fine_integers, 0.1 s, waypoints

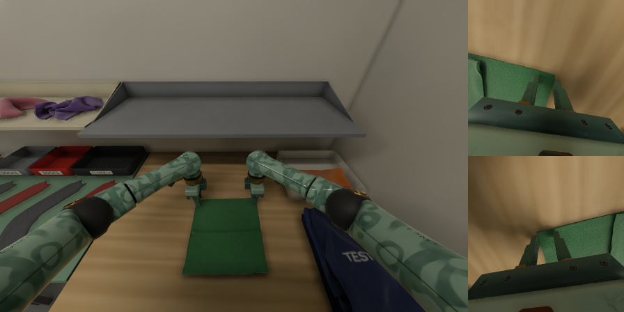R 546 -88 27, -5 -1 -100, -100 -2 5, 30. L 538 154 30, -5 -1 -100, 100 3 -5, 30. Base. Head 0 40. Camera 143 0 610, 76 0 -64, 0 -100 0
54646,-8845,2698,22182,-21649,-465,2990,53806,15366,2977,-21746,-22317,687,2957,0,0,0,-8,6994

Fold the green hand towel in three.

55013,-8762,2668,22231,-21693,-370,2990,54310,15221,2860,-21757,-22331,556,2956,-18,56,9,-41,6997
